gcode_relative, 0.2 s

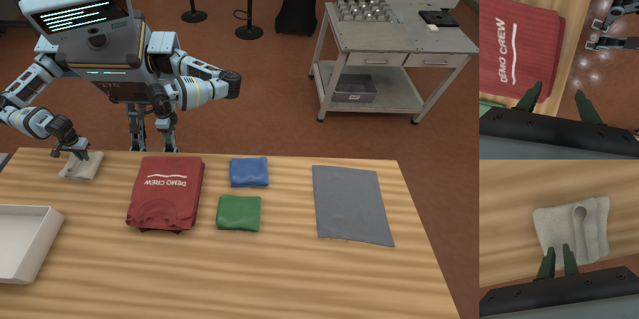R 450 -115 72, 0 -5 -100, 0 -100 5, 16. L 389 301 181, 0 0 -100, -100 0 0, 65. Base. Camera 1098 635 981, -59 -3 -81, -4 100 -1

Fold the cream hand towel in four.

T1 G91 G1 X0.5 Y-6.7 Z-11.2 A-0.5 B0.1 C-0.5 S7.6
